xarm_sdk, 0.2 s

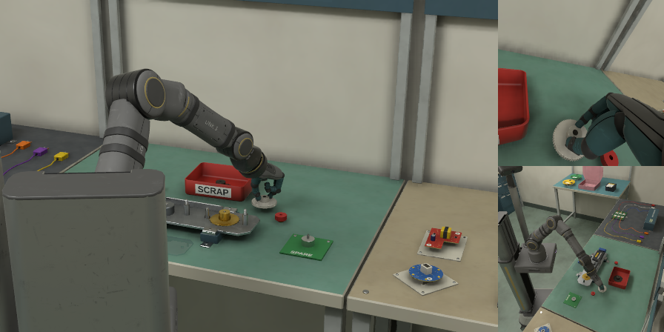R 546 -291 887, 33 12 -94, 35 -94 0, 8, tips 13 25 104, 13 54 105, 6 37 58. Base. Camera -1179 -163 1664, 92 -5 -38, -5 -100 0
arm.set_servo_cartesian([546.3, -291.3, 887.0, 179.9, -20.4, 20.6])
arm.set_gripper_position(81)
arm.move_thumb(12.7, 25.0, 104.0)
arm.move_index(12.7, 53.9, 104.9)
arm.move_middle(5.6, 36.7, 57.9)
base.move(0.0, 0.0, 0.0)

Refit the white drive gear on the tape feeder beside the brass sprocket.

arm.set_servo_cartesian([528.7, -266.1, 931.4, 180.0, -20.4, 21.3])
arm.set_gripper_position(0)
arm.move_thumb(13.8, 35.4, 101.1)
arm.move_index(14.0, 44.1, 102.1)
arm.move_middle(5.6, 36.6, 56.9)
base.move(-0.1, -0.1, 0.0)
